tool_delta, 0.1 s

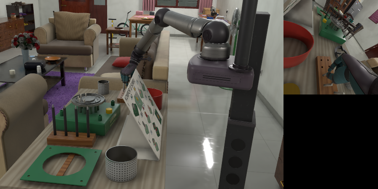R -61 585 1734, 1 100 0, -66 0 -75, 0, tips 15 39 125, 16 56 125, 7 44 70, -10 41 61, -21 40 56. Base. Camera 666, 1 35 94, 100 -3 0

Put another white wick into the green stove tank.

R499501477t501507498i501493498m500500497r500500498l500500498 B500500500
